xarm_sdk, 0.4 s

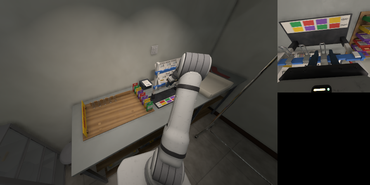R 622 -322 187, 34 7 -94, -23 97 -1, 36. Base. Head -14 41. Camera 6 129 715, 73 -18 -66, -24 -97 0
arm.set_servo_cartesian([622.4, -322.5, 186.7, -179.4, 20.3, -166.5])
arm.set_gripper_position(278)
base.move(0.0, 0.0, 0.0)
head.move(-14.2, 41.3)

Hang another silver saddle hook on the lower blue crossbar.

arm.set_servo_cartesian([575.7, -259.8, 202.4, -180.6, 24.6, -167.5])
arm.set_gripper_position(298)
base.move(0.2, 0.0, 0.0)
